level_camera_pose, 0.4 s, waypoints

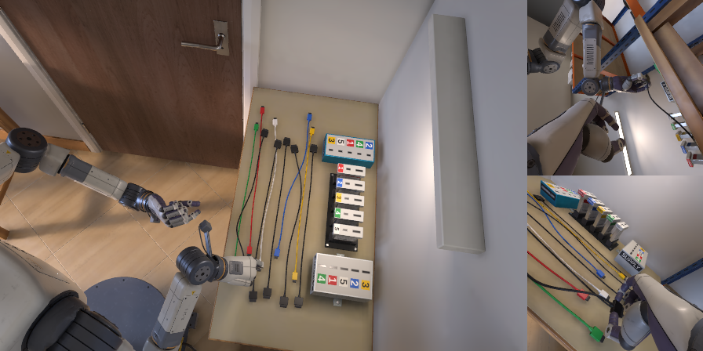R -8 1152 214, 7 100 5, 100 -7 3, 9, tips 17 31 106, 19 66 107, 6 44 63, -10 43 56, -22 41 51. L -151 1100 377, 95 -22 22, -12 40 91, 7, tips 15 -32 124, 15 -63 125, 6 -44 74, -10 -40 66, -22 -39 60. Base. Camera 2000, 4 91 40, 100 -4 0
R498788304507600505600493503009t500500500i500500500m500500500r500500500l500500500 L462775344595478522488540591007t500500500i500500500m500500500r500500500l500500500 B500500500

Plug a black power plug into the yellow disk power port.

R501789313512592537596481518000t502515493i502485493m500500501l501499501 L460769340596476515499549587008t500501500i500499500m499500500
